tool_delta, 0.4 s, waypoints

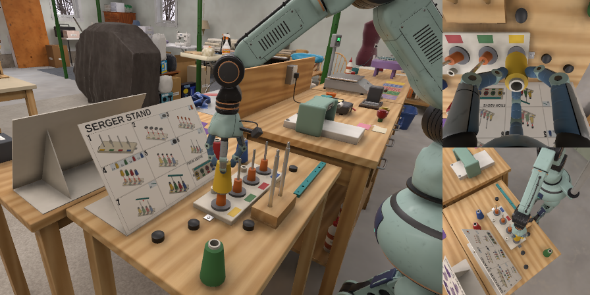R 25 349 675, 0 100 -1, -91 0 -42, 34, tips 0 -24 146, 22 12 146, -22 13 146. Camera 505, 2 41 91, 100 -5 0

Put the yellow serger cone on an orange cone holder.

R500500539500500500485t500512495i484491492m515491493
